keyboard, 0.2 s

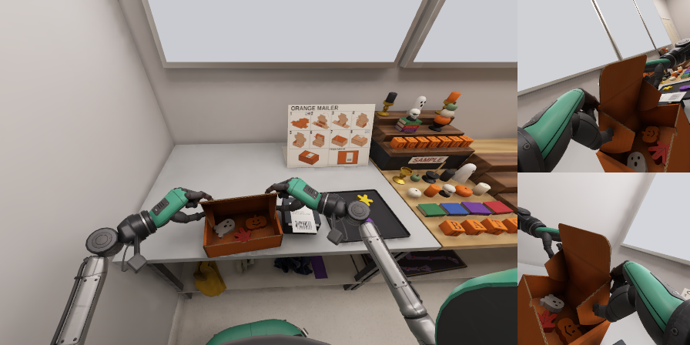R 48 420 329, -68 69 25, -53 -69 49, 23, tips 15 20 125, 15 74 125, 6 43 74, -10 40 66, -22 39 60. L -149 415 299, 60 69 42, -38 70 -61, 16, tips 15 -25 124, 15 -69 125, 6 -44 67, -10 -40 60, -21 -40 54. Base. Head -9 40. Camera 1381, 1 68 73, 100 -1 0

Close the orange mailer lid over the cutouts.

R> d1 f12 s11 i8 q1 j1 x1 index 1 0 1 L> d2 f12 s11 i7 e1 thumb 0 2 1 index 0 -1 0 middle 0 0 1 ring -1 -1 2 little 0 0 1
